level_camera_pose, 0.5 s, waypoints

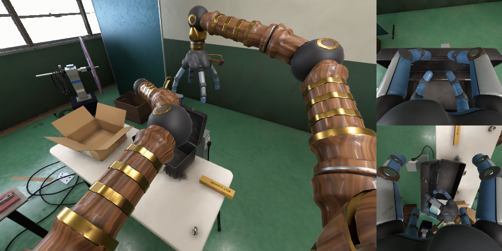R 38 339 710, 0 100 0, -97 0 -25, 195, tips 0 -110 179, 109 0 179, 0 109 179, -109 0 179. L -78 507 837, 46 67 58, 85 -52 -8, 64, tips 0 43 179, 41 0 179, 0 -41 179, -41 0 179. Camera 846, 0 62 78, 100 0 0
R510585428500600500403500475195t500500500i500500500m500500500r500500500 L480627459546567558585448492064t500500500i500500500m500500500r500500500

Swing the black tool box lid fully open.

L466615442546568557585448493070t500501500i503500500m500496500r496500500
